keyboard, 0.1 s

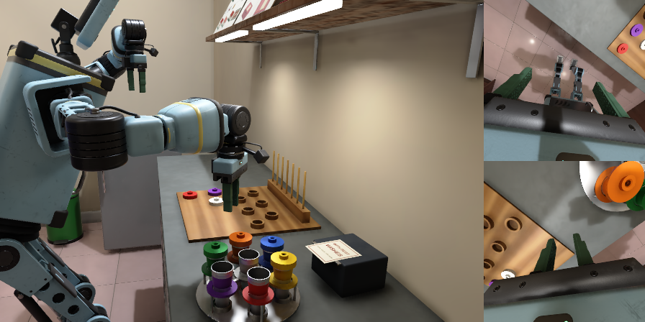R -22 331 842, 1 100 0, -33 0 -94, 32. L -391 91 1392, 0 100 0, 57 0 -82, 110. Base. Camera 456, 0 26 97, 100 -1 0

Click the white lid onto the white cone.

R> a4 f4 w23 q3
